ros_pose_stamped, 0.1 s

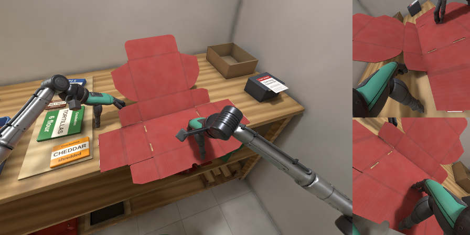R 435 -49 869, -7 -1 -100, 93 36 -7, 96, tips 15 -12 123, 21 103 125, 4 119 122, -12 107 122, -28 104 102. L 537 287 873, -5 -4 -100, -66 75 0, 96, tips 15 12 123, 21 -106 124, 4 -107 125, -13 -107 122, -28 -104 102. Base. Head 3 43. Camera 116 4 1344, 68 3 -73, 5 -100 0
right_pose: {position: {x: 0.4353, y: -0.0495, z: 0.8688}, orientation: {x: -0.566, y: -0.824, z: 0.025, w: 0.028}}
right_gripper: {position: 0.0960}
right_thumb: {thumb_x: 0.0151, thumb_y: -0.0117, thumb_z: 0.1229}
right_index: {index_x: 0.0211, index_y: 0.1033, index_z: 0.1250}
right_middle: {middle_x: 0.0042, middle_y: 0.1188, middle_z: 0.1222}
right_ring: {ring_x: -0.0125, ring_y: 0.1067, ring_z: 0.1216}
right_little: {little_x: -0.0281, little_y: 0.1044, little_z: 0.1022}
left_pose: {position: {x: 0.5371, y: 0.2867, z: 0.8729}, orientation: {x: 0.353, y: -0.935, z: 0.010, w: 0.031}}
left_gripper: {position: 0.0960}
left_thumb: {thumb_x: 0.0150, thumb_y: 0.0122, thumb_z: 0.1230}
left_index: {index_x: 0.0213, index_y: -0.1060, index_z: 0.1240}
left_middle: {middle_x: 0.0042, middle_y: -0.1066, middle_z: 0.1251}
left_ring: {ring_x: -0.0125, ring_y: -0.1069, ring_z: 0.1215}
left_little: {little_x: -0.0281, little_y: -0.1044, little_z: 0.1022}
base: {forward: 0.0000, left: 0.0000, turn_left: 0.000}
head: {pan: 0.045, tilt: 0.745}

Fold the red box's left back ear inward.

right_pose: {position: {x: 0.4293, y: -0.0528, z: 0.8545}, orientation: {x: -0.568, y: -0.820, z: 0.053, w: 0.050}}
right_gripper: {position: 0.0905}
right_thumb: {thumb_x: 0.0152, thumb_y: -0.0118, thumb_z: 0.1229}
right_index: {index_x: 0.0211, index_y: 0.1059, index_z: 0.1243}
right_middle: {middle_x: 0.0041, middle_y: 0.0832, middle_z: 0.1273}
right_ring: {ring_x: -0.0126, ring_y: 0.1067, ring_z: 0.1216}
right_little: {little_x: -0.0282, little_y: 0.1043, little_z: 0.1022}
left_pose: {position: {x: 0.5020, y: 0.2671, z: 0.8725}, orientation: {x: 0.340, y: -0.940, z: 0.003, w: 0.015}}
left_thumb: {thumb_x: 0.0150, thumb_y: 0.0120, thumb_z: 0.1231}
left_index: {index_x: 0.0216, index_y: -0.1059, index_z: 0.1241}
left_middle: {middle_x: 0.0042, middle_y: -0.1068, middle_z: 0.1250}
base: {forward: 0.0000, left: -0.0001, turn_left: 0.000}
